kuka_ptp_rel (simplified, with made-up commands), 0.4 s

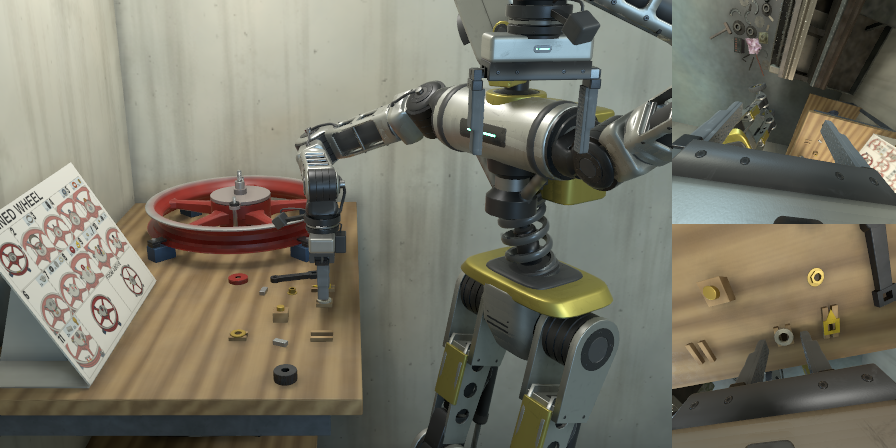R joints 49 58 -70 129 -116 91 97, 315 -206 37, 0 0 -100, -50 -86 0, 46. L joints 161 60 -126 95 -55 115 -86, 340 350 433, 0 0 -100, 89 -46 0, 110. Torso joints 465. Base. Camera 930 961 616, -46 -83 -32, -87 49 -1

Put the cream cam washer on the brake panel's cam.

R: PTP_REL {A1 -1.62, A2 -0.37, A3 -1.06, A4 -1.30, A5 -2.24, A6 -1.75, A7 -0.49}
